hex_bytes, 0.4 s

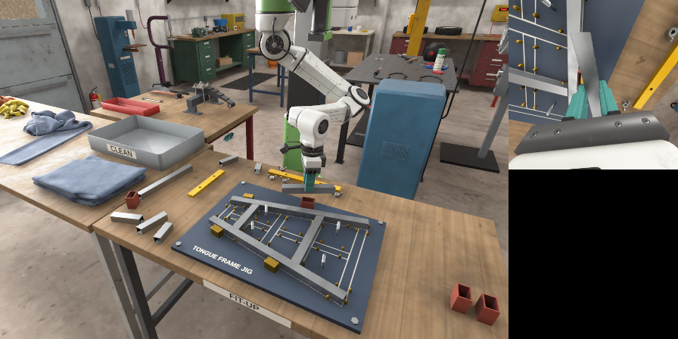R 178 548 837, 0 100 1, 0 -1 100, 25. Base. Camera 658, -1 50 87, 100 1 0

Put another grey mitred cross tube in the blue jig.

98C6847FF80D7F6479FFF800800800
